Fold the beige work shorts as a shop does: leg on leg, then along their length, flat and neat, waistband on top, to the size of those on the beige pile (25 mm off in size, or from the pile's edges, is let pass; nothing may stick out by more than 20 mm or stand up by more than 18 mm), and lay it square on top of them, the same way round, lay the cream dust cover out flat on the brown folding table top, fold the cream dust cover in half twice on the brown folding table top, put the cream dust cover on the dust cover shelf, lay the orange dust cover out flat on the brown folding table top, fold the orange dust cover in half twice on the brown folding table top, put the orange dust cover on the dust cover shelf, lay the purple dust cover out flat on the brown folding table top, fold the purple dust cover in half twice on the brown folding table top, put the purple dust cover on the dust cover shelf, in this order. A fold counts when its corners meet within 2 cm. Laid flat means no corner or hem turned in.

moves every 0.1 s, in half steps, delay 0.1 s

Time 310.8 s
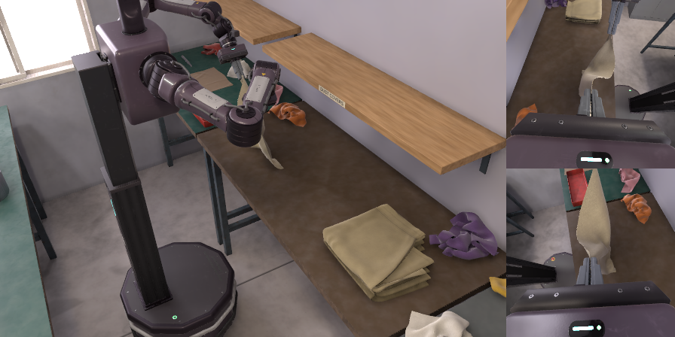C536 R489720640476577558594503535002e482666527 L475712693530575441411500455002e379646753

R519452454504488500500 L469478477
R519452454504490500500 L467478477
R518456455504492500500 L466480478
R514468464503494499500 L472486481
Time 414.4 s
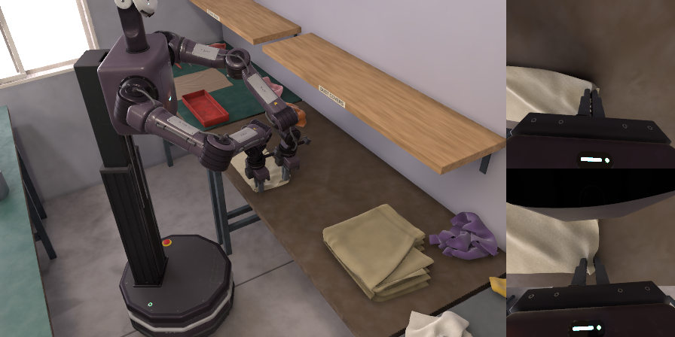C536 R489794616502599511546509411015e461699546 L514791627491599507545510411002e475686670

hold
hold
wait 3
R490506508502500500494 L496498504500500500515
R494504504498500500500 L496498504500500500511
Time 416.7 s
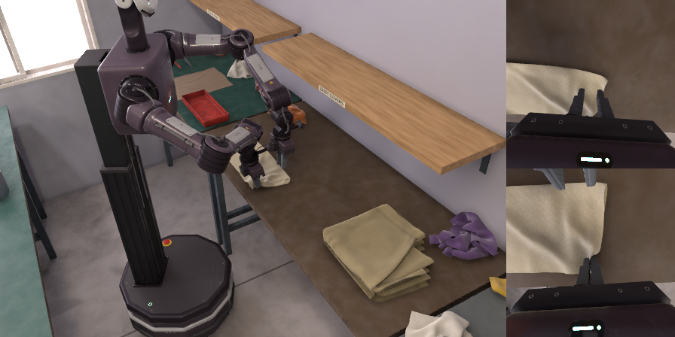C536 R487791619515598513546505411002e459699542 L509778636497600497546499411023e478674698

R498490508502500498500 L457488560496500496500
R498494504 L459490560496500496495
L459492558496500496500
L459494558496500496500
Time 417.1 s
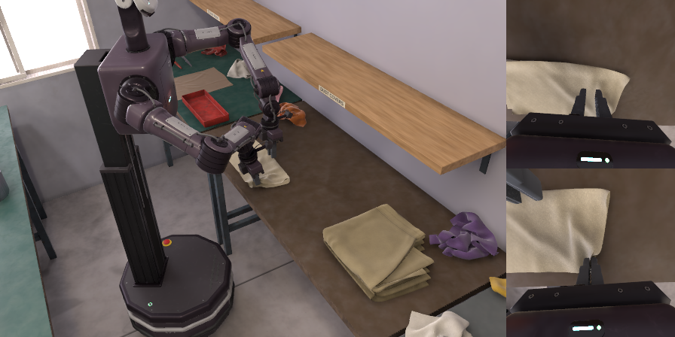C536 R487789621516598514546505411002e459698542 L500775649501600494545494411017e473672716

L457496558498500494505e469490568
L455496556498500494504e467490562
L452500552498500494500
L450504550496500494500
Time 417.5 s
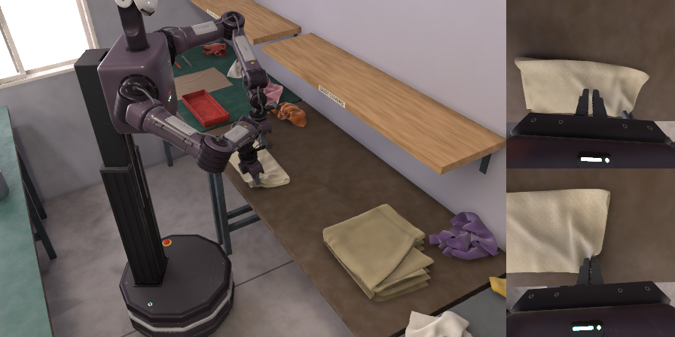C536 R487789621516598514546505411002e459698542 L491774662505599492545490411007e465670731

L448506548498500494500
L448506546498500492493
L446510545498500492500
L444514543498500492500
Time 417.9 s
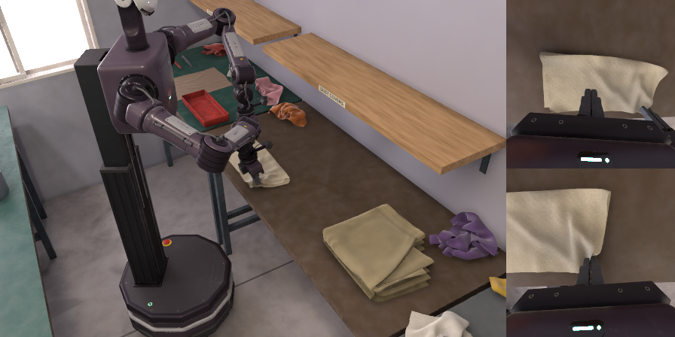C536 R487789621516598514546505411002e459698542 L480776673511599489545485412000e453672745

L442518541500500492500e436526551
L444518537500500494500e430534545
L457512528500500496500e444522535
L475508517500500496500e465510518
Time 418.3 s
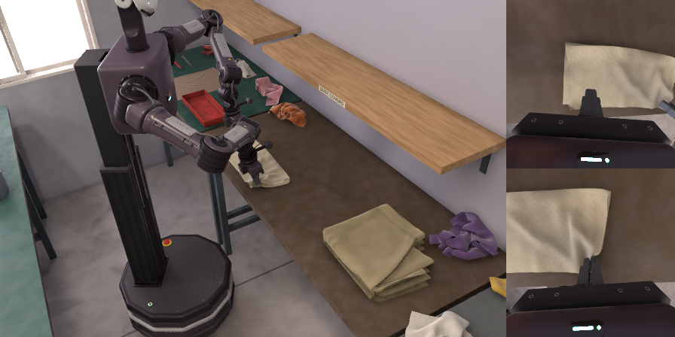C536 R487789621516598514546505411002e459698542 L468780682516598488544482412000e439677755

L488504507e484506507
Le496504502
L498500498
hold
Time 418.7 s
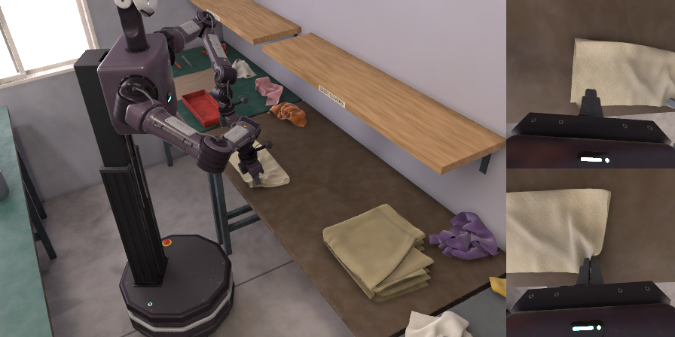C536 R487789621516598514546505411002e459698542 L466781683517598488543481412000e436678756

hold
hold
L500498498
R498498498 L500498496
hold
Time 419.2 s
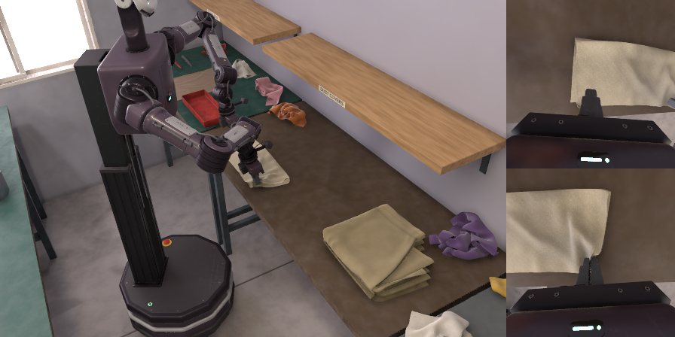C536 R487789621516598514546505411002e459698542 L466781683517598488543482412000e437678756

hold
L498500498
hold
R498498498
R498494500498500498500
R496488504496500498500
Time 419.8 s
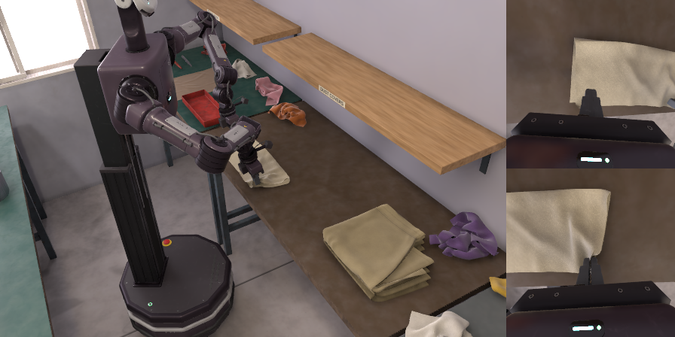C536 R487789621516598514546505411002e459698542 L466781683517598488543482412000e437678756

R494484506496502498500
R494480508496502496500
R496480510494502496500
R494482510494502498500
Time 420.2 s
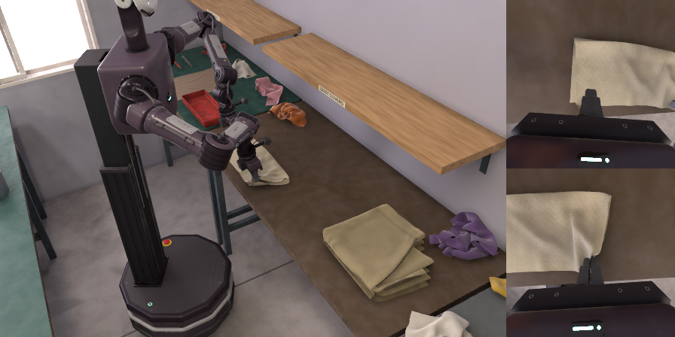C536 R486785623518598510545501411002e461697546 L466781683517598488543482412000e437678756

R494482508494500498500
R494484506496500498500
R496488504498502498500
hold
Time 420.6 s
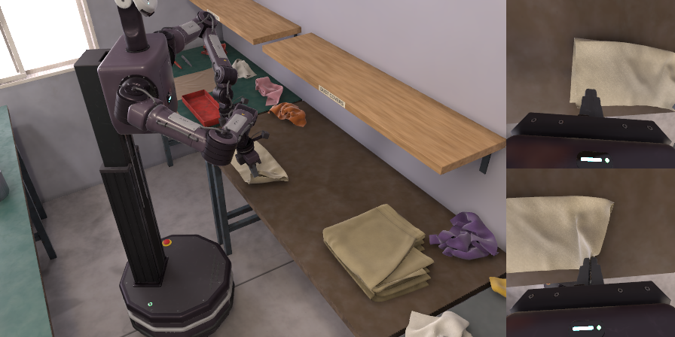C536 R485782625520598507545497411002e463696549 L466781683517598488543482412000e437678756

hold
R498498498
hold
hold
L498504500502500502500
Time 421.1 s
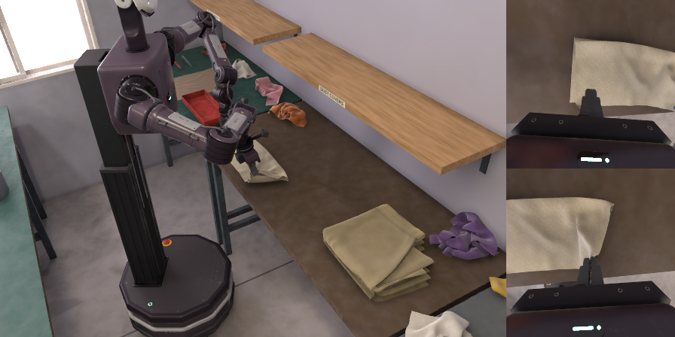C536 R485781625520598506544497410002e463696549 L466781683517598488543482412000e437678756

L500510502504500506500
L502516502506500510500
L504520504509498512500
L504522504506500510500
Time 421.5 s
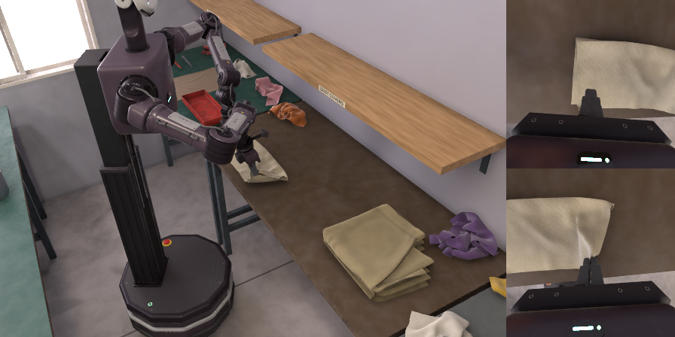C536 R485781625520598506544497410002e463696549 L467785684511599493545488411000e443679752

L502524502504500508500
L500524502504500506500
L500522500504500504500
L500524500
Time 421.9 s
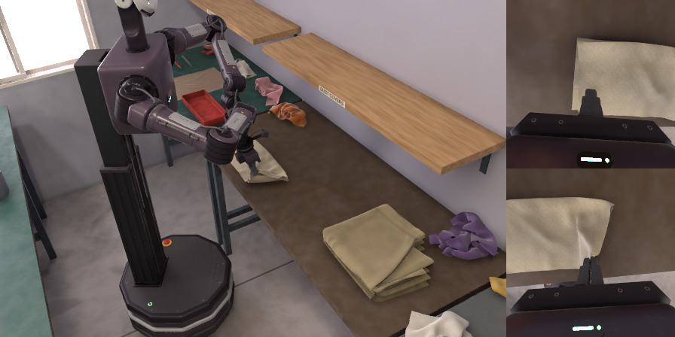C536 R485781625520598506544497410002e463696549 L467790685506600496545494411000e448681749

L500524500
L500516500
L498508500
L500504498
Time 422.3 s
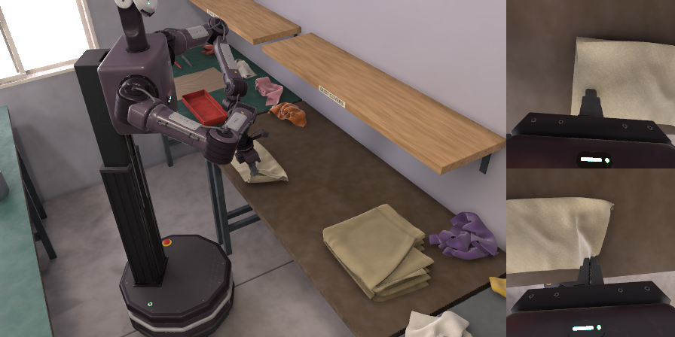C536 R485781625520598506544497410002e463696549 L468794685506600496545494411000e449683748

hold
L500504502
L500504504
L502504506
